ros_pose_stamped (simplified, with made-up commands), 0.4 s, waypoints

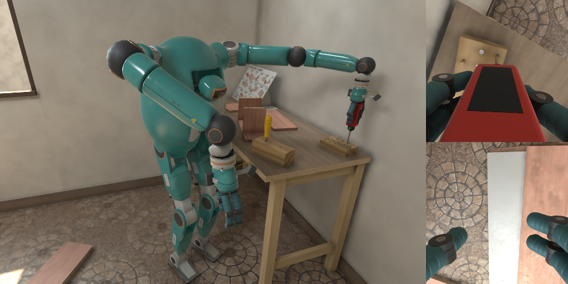R 548 -354 872, 7 5 -100, 88 -47 4, 55, tips 0 -37 145, 12 35 147, -12 36 147. L 577 458 940, -1 3 -100, -4 -100 -3, 35, tips 0 25 144, 12 -27 146, -12 -27 146. Base. Camera 904 -775 1325, -64 66 -41, 72 70 1
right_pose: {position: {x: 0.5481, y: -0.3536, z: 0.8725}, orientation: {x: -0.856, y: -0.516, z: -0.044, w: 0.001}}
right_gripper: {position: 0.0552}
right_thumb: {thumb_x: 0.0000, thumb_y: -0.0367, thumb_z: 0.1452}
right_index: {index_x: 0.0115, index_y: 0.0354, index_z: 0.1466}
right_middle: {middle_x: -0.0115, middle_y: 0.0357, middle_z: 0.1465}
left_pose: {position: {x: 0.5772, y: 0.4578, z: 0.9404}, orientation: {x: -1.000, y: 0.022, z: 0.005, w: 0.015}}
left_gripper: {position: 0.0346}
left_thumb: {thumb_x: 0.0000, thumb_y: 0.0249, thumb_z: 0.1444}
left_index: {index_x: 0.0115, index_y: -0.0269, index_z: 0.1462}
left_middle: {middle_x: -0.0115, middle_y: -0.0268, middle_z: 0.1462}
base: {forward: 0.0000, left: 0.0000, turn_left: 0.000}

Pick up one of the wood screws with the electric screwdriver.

right_pose: {position: {x: 0.5482, y: -0.3538, z: 0.8726}, orientation: {x: -0.856, y: -0.516, z: -0.044, w: 0.001}}
right_gripper: {position: 0.0553}
right_thumb: {thumb_x: 0.0000, thumb_y: -0.0367, thumb_z: 0.1451}
right_index: {index_x: 0.0115, index_y: 0.0357, index_z: 0.1467}
right_middle: {middle_x: -0.0115, middle_y: 0.0356, middle_z: 0.1465}
left_pose: {position: {x: 0.5773, y: 0.4578, z: 0.9395}, orientation: {x: -1.000, y: 0.022, z: 0.005, w: 0.015}}
left_gripper: {position: 0.0197}
left_thumb: {thumb_x: 0.0000, thumb_y: -0.0188, thumb_z: 0.1189}
left_index: {index_x: 0.0115, index_y: 0.0138, index_z: 0.1264}
left_middle: {middle_x: -0.0115, middle_y: 0.0130, middle_z: 0.1265}
base: {forward: -0.0001, left: 0.0003, turn_left: 0.000}
